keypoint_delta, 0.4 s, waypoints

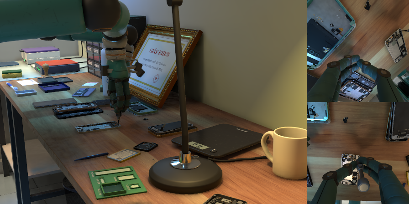R -113 326 1231, 0 100 0, 52 0 -85, 4, tips 0 -10 145, 12 9 146, -12 13 145. L -137 353 1381, -20 95 -23, -34 -29 -90, 0, tips 0 6 145, 12 -4 146, -12 -3 146. Base. Camera 391, -1 25 97, 100 2 0

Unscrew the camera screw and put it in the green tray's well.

R500504500502500496498500504t500514493i500495498m500483492 L500500501500500499500500499t500498499i500502499m500502500 B499500500
